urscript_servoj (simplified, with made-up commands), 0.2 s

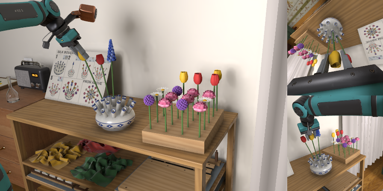R joints -91 -18 110 -27 69 38, 148 484 325, 42 35 -84, -81 56 -17, 34. Base. Camera 740 -611 570, -28 90 -34, 96 28 -6
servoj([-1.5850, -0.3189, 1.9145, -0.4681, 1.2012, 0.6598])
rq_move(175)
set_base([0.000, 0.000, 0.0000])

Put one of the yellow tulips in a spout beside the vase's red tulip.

servoj([-1.5699, -0.3164, 1.9511, -0.4707, 1.1585, 0.6647])
rq_move(198)
set_base([0.000, 0.000, -0.0006])
